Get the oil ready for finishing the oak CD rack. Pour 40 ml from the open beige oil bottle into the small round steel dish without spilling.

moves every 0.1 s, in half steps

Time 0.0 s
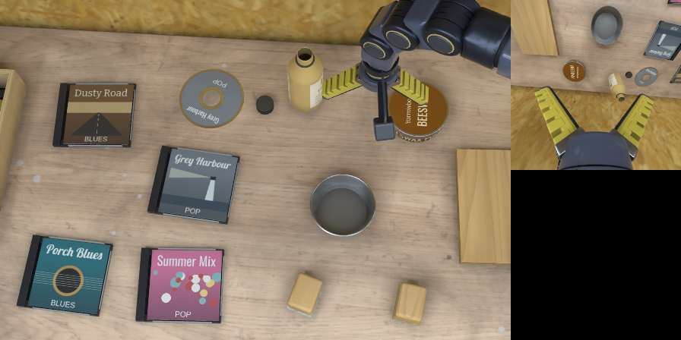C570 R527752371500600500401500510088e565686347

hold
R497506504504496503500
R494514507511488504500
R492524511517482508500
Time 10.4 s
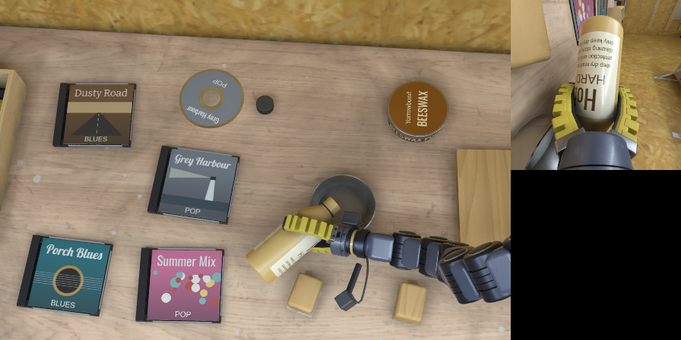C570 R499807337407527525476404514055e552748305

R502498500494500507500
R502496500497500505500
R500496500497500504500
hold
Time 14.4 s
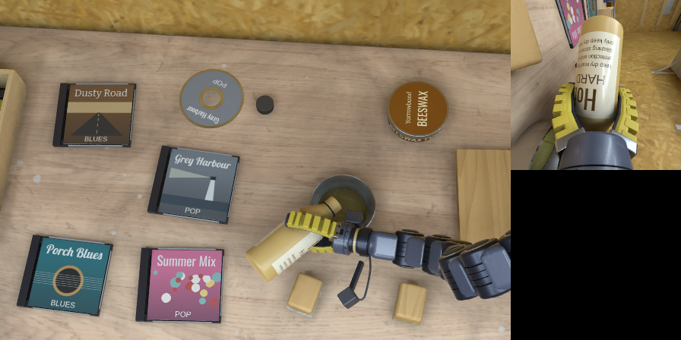C570 R499805337405521523484403520055e551750307

hold
hold
R500500500
hold
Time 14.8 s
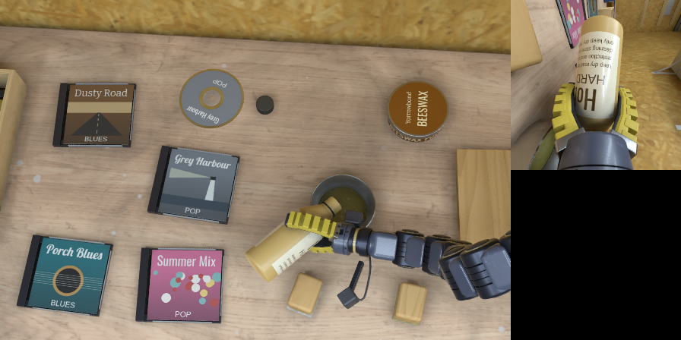C570 R499805337405521523483403520055e551750307

hold
hold
hold
hold
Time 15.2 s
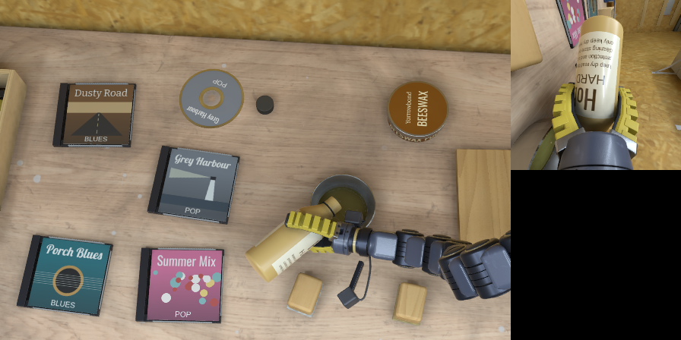C570 R499805337405521523484403520055e551750307

hold
hold
hold
hold
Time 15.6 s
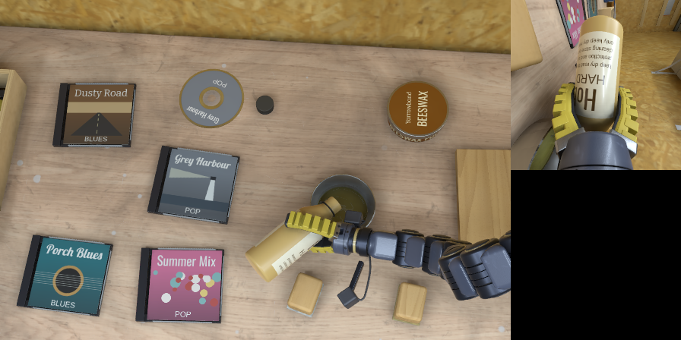C570 R499805337405521523484403520055e551750307

hold
hold
hold
hold
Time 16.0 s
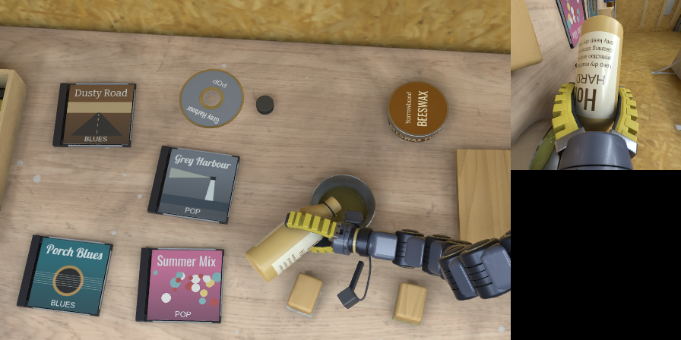C570 R499805337405521523484403520055e551750307

hold
R500500500500500498500
R498502500
hold
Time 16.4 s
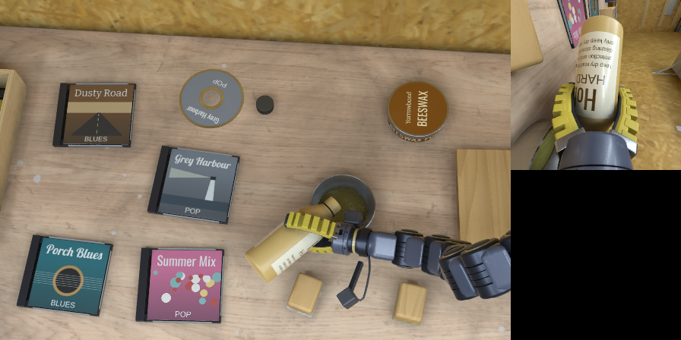C570 R499805337405522523483404520055e551749307

R500500500
hold
hold
hold
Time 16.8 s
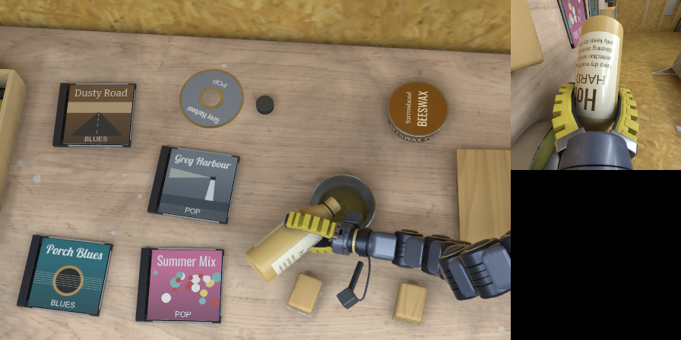C570 R499805337405522523483404520055e551750307

hold
hold
hold
hold
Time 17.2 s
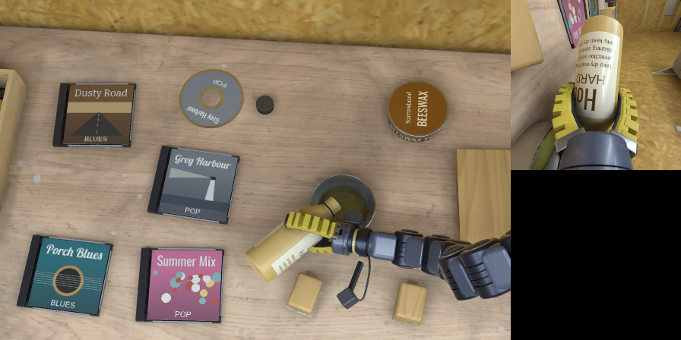C570 R499805337405522523483404520055e551750307

hold
hold
hold
hold
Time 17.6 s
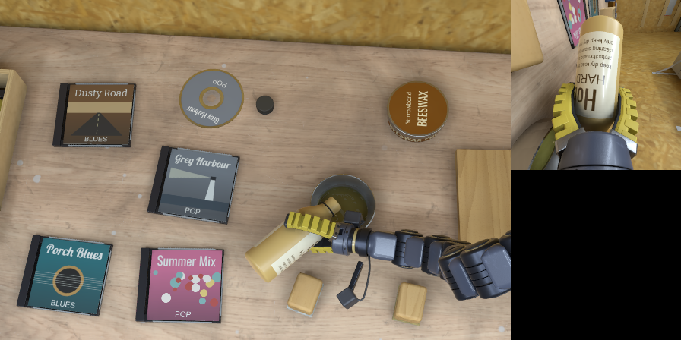C570 R499805337405522523483404520055e551750307

hold
hold
hold
hold
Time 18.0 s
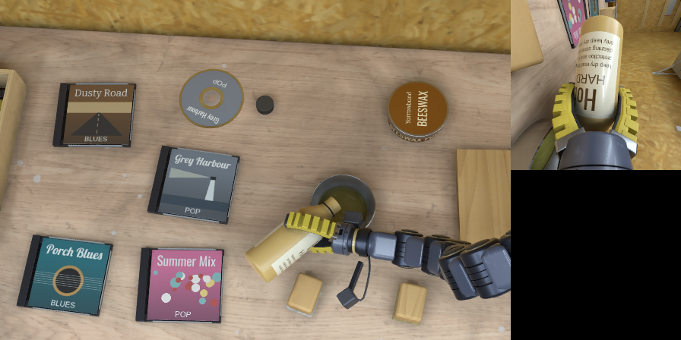C570 R499805337405522523483404520055e551750307

hold
hold
hold
hold
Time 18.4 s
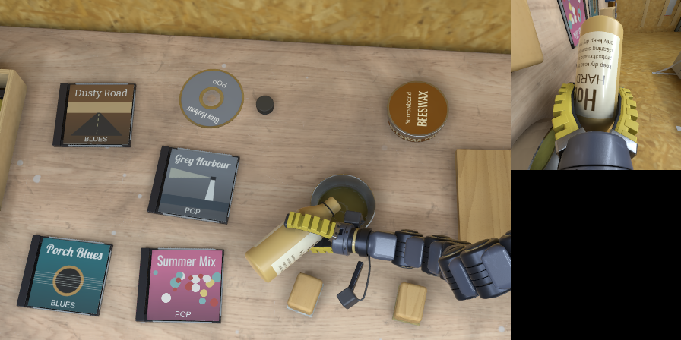C570 R499805337405522523483404520055e551750307

hold
hold
hold
hold
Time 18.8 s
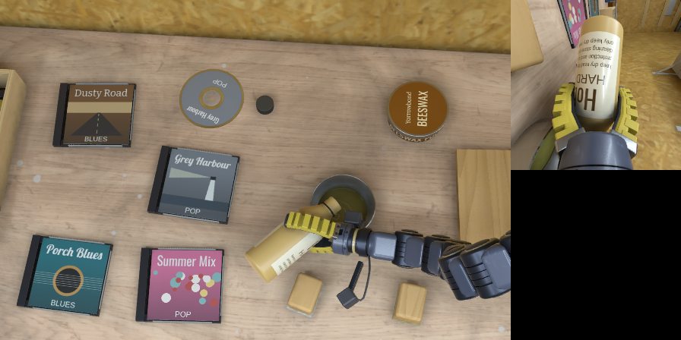C570 R499805337405522523483404520055e551750307

hold
hold
hold
hold
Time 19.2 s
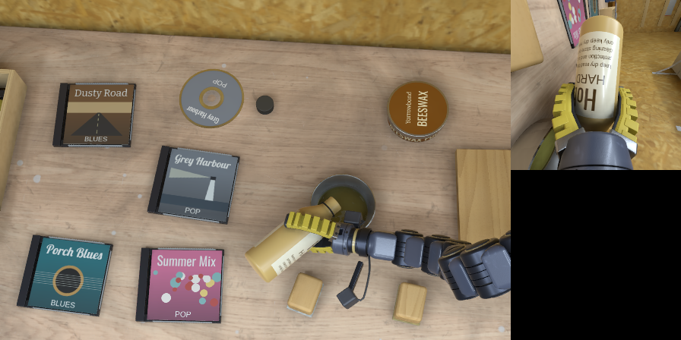C570 R499805337405522523483404520055e551750307

hold
hold
hold
hold
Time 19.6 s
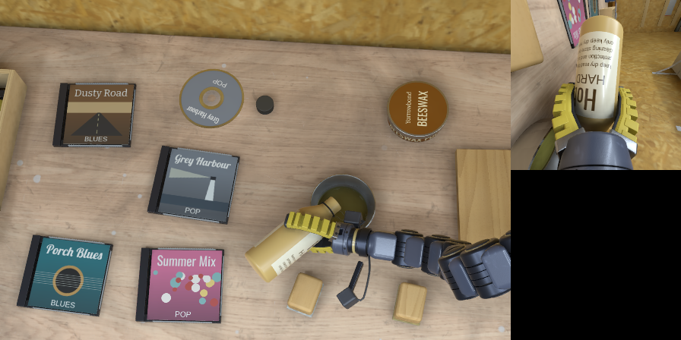C570 R499805337405522523483404520055e551750307

hold
hold
R500500500502500500500
Re508504489
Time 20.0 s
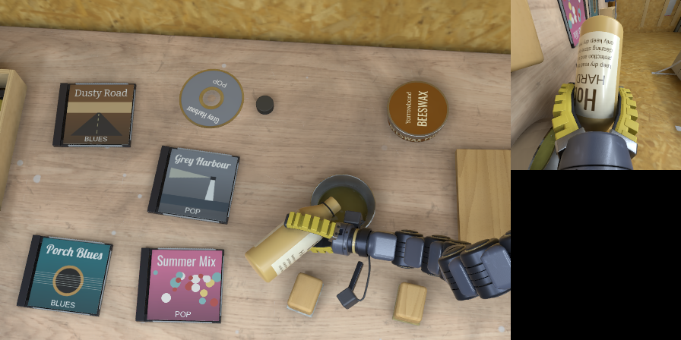C570 R499805337405522524483403520055e551750307

Re513506486
hold
R500500500500500498500e510502492
R500504500504500493500e506498493
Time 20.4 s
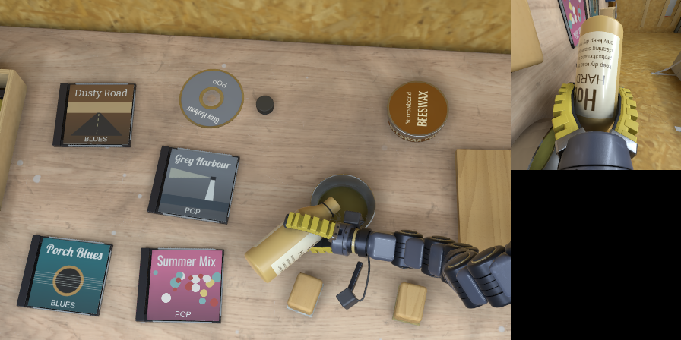C570 R499805337405522524482403519055e554751304

R500506500508500489500e501492496
R500500500511500486500e502484490
R500492500514500482500e508478479
R502488500517500479500e511474476
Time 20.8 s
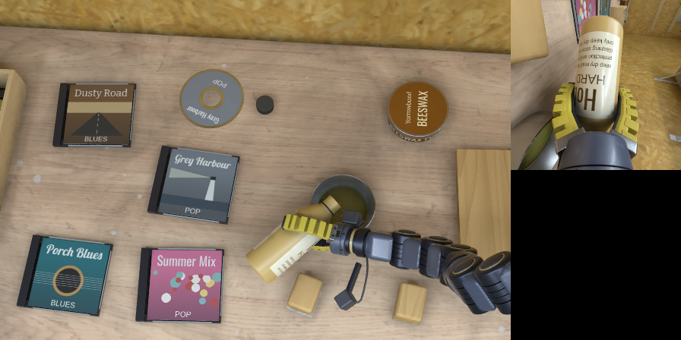C570 R499805337409531526471405510055e554748302

R500484500517500479500
R500482500514500482500
R500486498509500488500
R500490500506500493500
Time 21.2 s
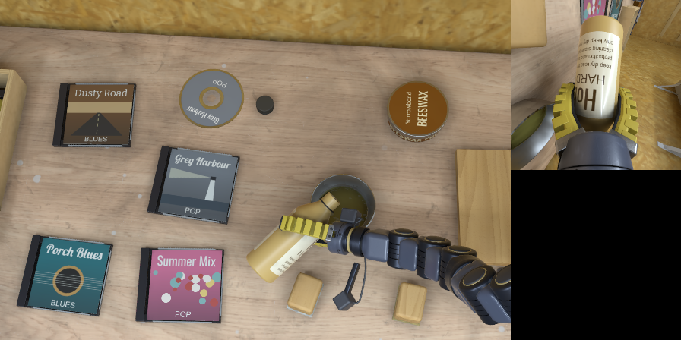C570 R499802337413539529460409501055e556742298

hold
hold
hold
hold
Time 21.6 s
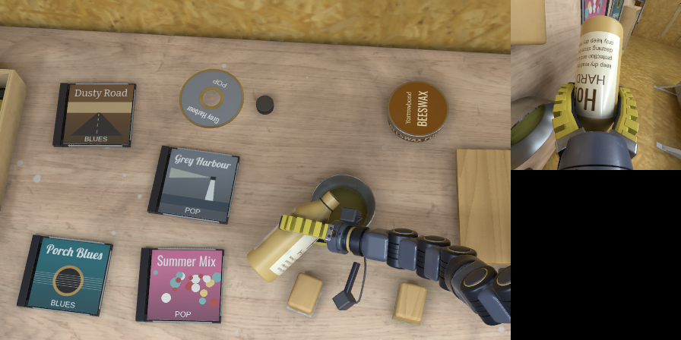C570 R499802337413539530459409500055e556742298

R498494510507500495500
R497488522515498489500
R497484532520496484500e491472525
R496484538524496483500e485468534
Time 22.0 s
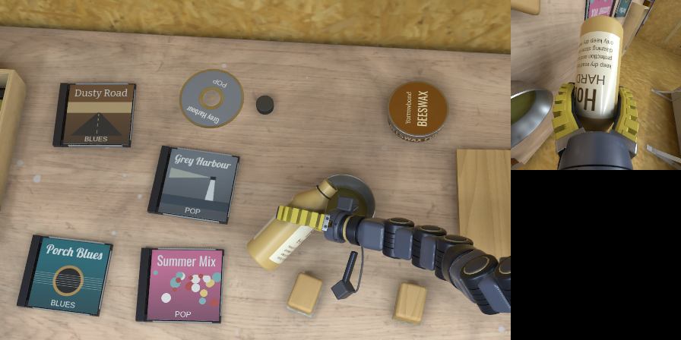C570 R498799342416543533451414489055e556739300

R495482544526494481500e486470536
R496482548528494481500e492474539
R497484553528492481500e493478543
R499486555528490483500e494480550
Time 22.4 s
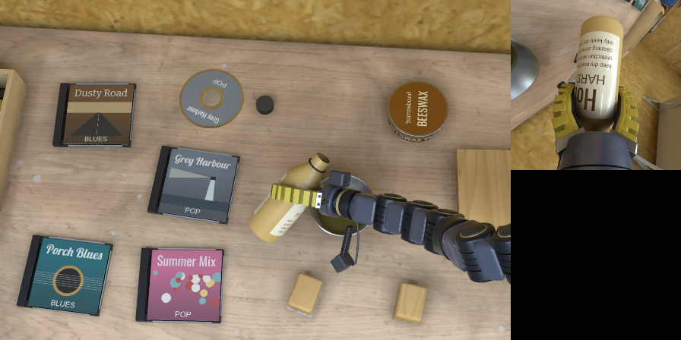C570 R497796353420547538441425469055e554733309

R500486559528488483500e495482552
R502486560530488484500e500488551
R502488562528488483500e504490552
R503490564526486483500e502488560
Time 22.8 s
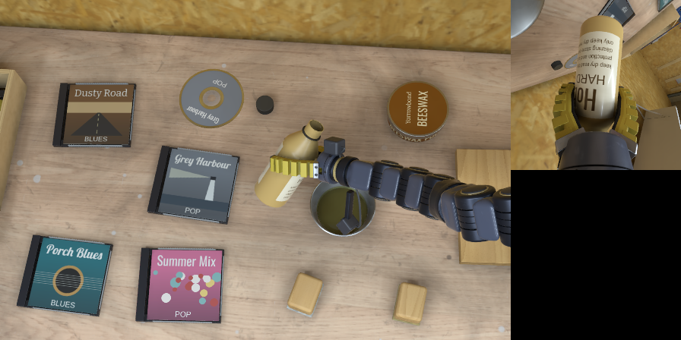C570 R497793364423548541437440451055e553730320

R505490566526486481500e505488562
R506490569526486481500
R506490571526484481500
R506490571524484481500
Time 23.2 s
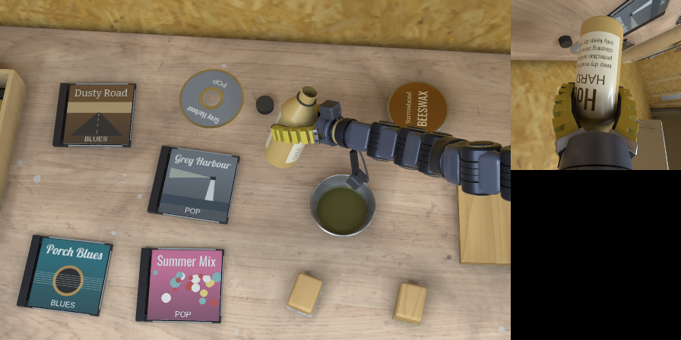C570 R498791379425551542436460434055e555728334

R508492571522484480500
R510494571523484478500
R514502572523486478500
R512512570521486480500
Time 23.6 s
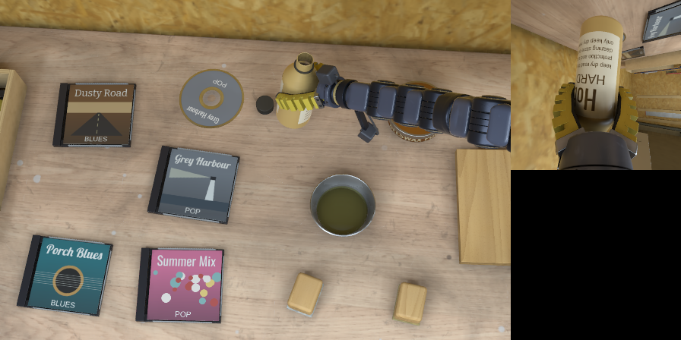C570 R500791396429555543441486421055e559727349

R513528564519490479500
R510540551516492483500
R508546530509494488500
R502546511
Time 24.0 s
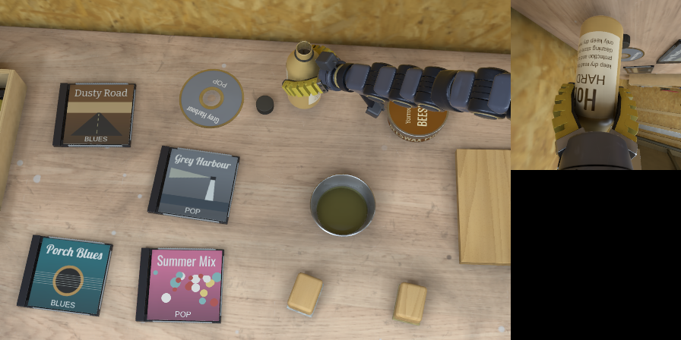C570 R502798405433559545444499417055e562734361

R502536502
R500528500
R500514498
R500504500
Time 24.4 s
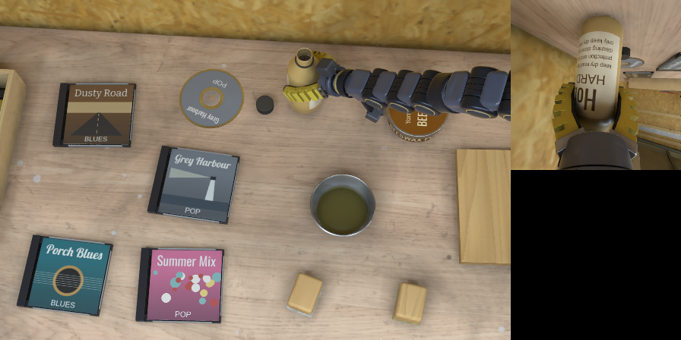C570 R502805406432559545444499417055e561738363

hold
hold
R500500500500500500529
hold
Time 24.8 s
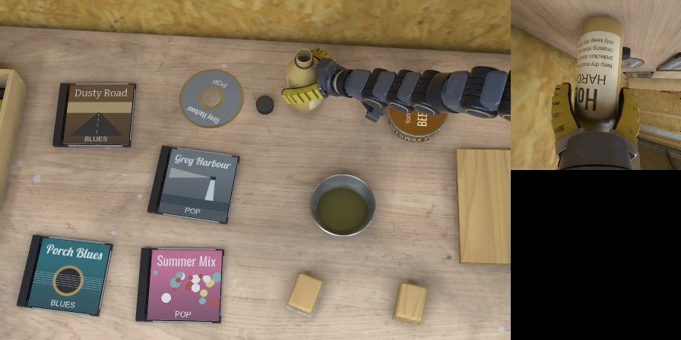C570 R502805406433559545444499417075e561738364

hold
hold
hold
hold
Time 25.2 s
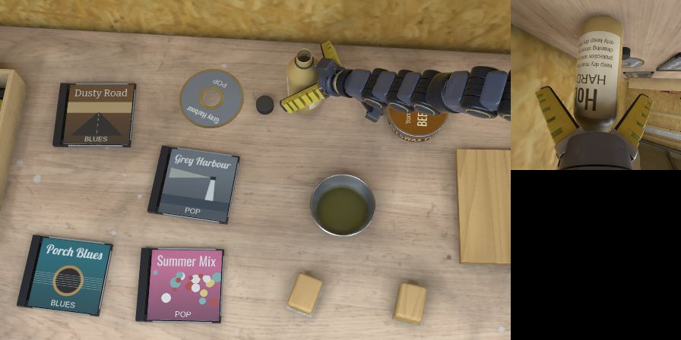C570 R502805406433559545444499417088e561738364

R502498498
R510490492
R519480486
R526470481
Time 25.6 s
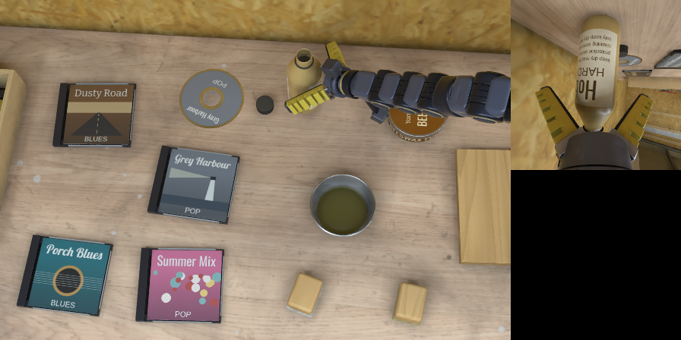C570 R504802404433559545444500417088e562735361

R533464478
R535456479
R531448478
R529450479
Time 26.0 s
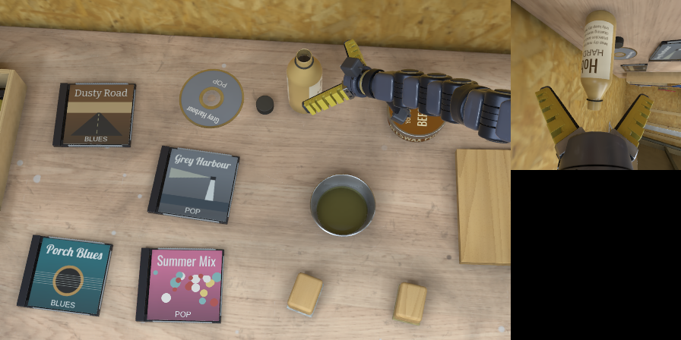C570 R513792399433559545444500417088e562726350

R522452484
R515458487
R510464490
R505480495
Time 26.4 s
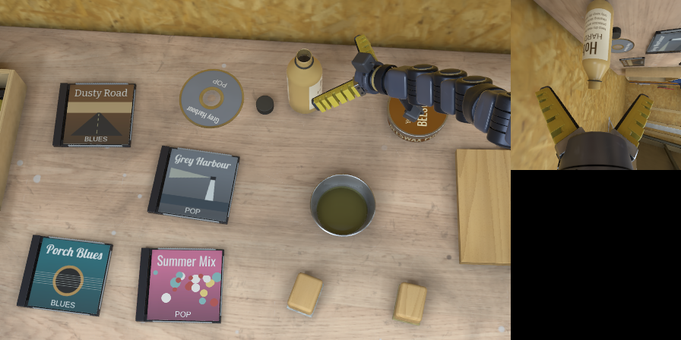C570 R516783396433559545444500417088e563718345

hold
hold
R500500500
hold
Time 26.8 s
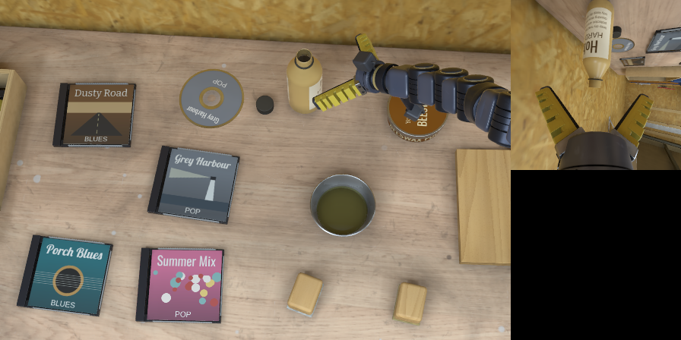C570 R516783397433559545444500417088e563717345

hold
hold
hold
hold
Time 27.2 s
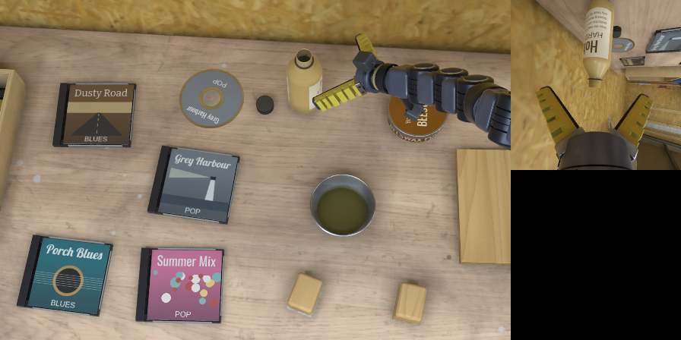C570 R516783397433559545444500417088e563717345

hold
hold
hold
hold
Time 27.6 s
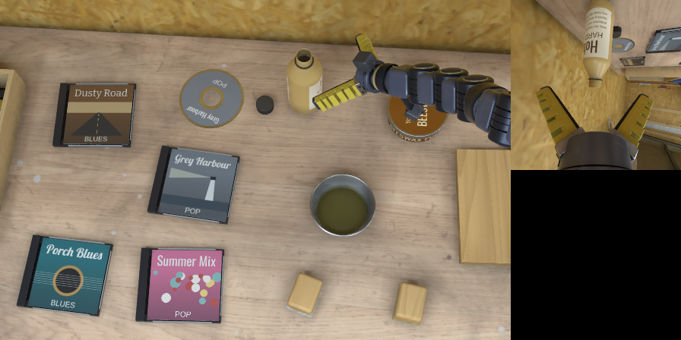C570 R516783397433559545444500417088e563717345

hold
hold
hold
hold
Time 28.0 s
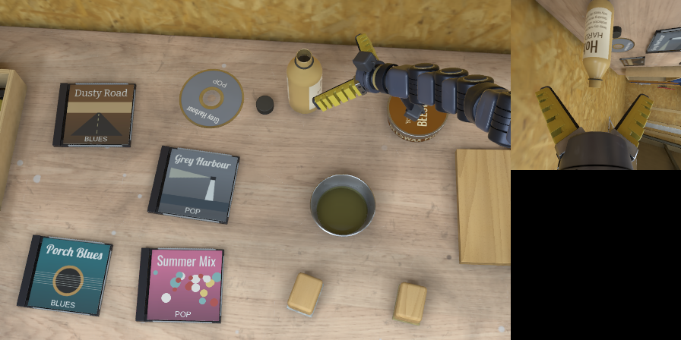C570 R516783397433559545444500417088e563717345

done
